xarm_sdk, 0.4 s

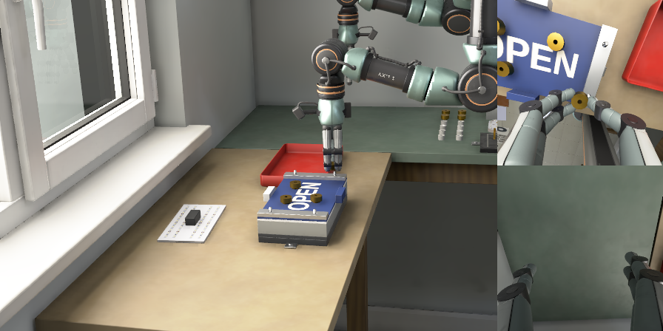R 435 -386 159, 0 0 -100, 0 100 0, 126, tips 0 -75 146, 12 74 147, -12 74 147. L 376 256 100, 0 0 -100, 20 -98 0, 15, tips 0 18 145, 12 -15 147, -12 -13 146. Base. Camera 71 1970 664, 27 -91 -31, -96 -26 -5
right.set_servo_cartesian([435.5, -386.5, 158.7, 179.9, -0.1, -180.0])
right.set_gripper_position(850)
right.move_thumb(0.0, -74.9, 145.6)
right.move_index(11.5, 73.6, 146.7)
right.move_middle(-11.5, 73.6, 146.7)
left.set_servo_cartesian([376.3, 255.6, 100.4, 179.9, -0.2, 11.3])
left.set_gripper_position(100)
left.move_thumb(0.0, 17.8, 144.9)
left.move_index(11.5, -15.3, 146.6)
left.move_middle(-11.5, -13.1, 146.5)
base.move(0.0, 0.0, 0.0)

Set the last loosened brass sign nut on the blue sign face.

right.set_servo_cartesian([435.7, -386.6, 158.5, 180.0, -0.2, -180.0])
left.set_servo_cartesian([383.0, 294.0, 100.6, 179.9, 0.0, -37.3])
left.set_gripper_position(2)
left.move_thumb(0.0, 5.1, 140.1)
left.move_index(11.5, -5.8, 143.4)
left.move_middle(-11.5, -4.3, 143.0)
base.move(-0.2, 0.1, 0.0)
